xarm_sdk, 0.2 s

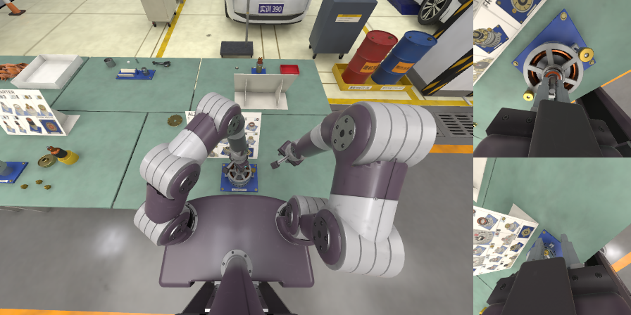R 349 -221 278, 36 -3 -93, -68 -70 -24, 35. L 349 -11 144, 1 0 -100, -78 -62 -1, 17. Base. Head 0 62. Camera 7 -2 912, 47 0 -88, 0 -100 0
right.set_servo_cartesian([349.4, -220.5, 277.9, -165.6, -16.0, -48.3])
right.set_gripper_position(321)
left.set_servo_cartesian([348.6, -11.1, 144.3, -179.6, -0.5, -51.7])
left.set_gripper_position(151)
base.move(0.0, 0.0, 0.0)
head.move(0.1, 61.9)

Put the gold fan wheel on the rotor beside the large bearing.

right.set_servo_cartesian([349.1, -220.6, 278.1, -165.6, -16.1, -48.3])
left.set_servo_cartesian([342.6, 11.0, 156.6, -178.0, -4.1, -52.3])
left.set_gripper_position(146)
base.move(0.1, 0.1, 0.0)
head.move(0.0, 61.9)
